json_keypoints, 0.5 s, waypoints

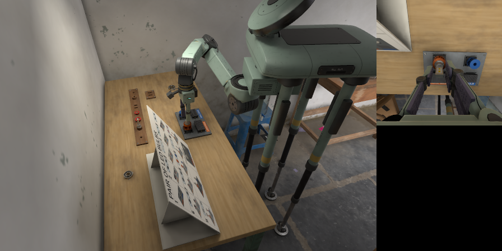R 490 56 985, 1 0 -100, 29 -96 0, 28. Base. Camera 456 909 1657, 3 -76 -65, -100 -1 -3
{"arm": {"points": [489.2, 56.2, 1104.6, 482.9, 79.3, 984.6, 496.7, 33.5, 984.6]}, "base": [0.0, 0.0, 0.000]}

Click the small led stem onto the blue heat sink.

{"arm": {"points": [551.3, 52.5, 1140.9, 544.9, 75.8, 1021.0, 558.2, 29.9, 1020.8]}}
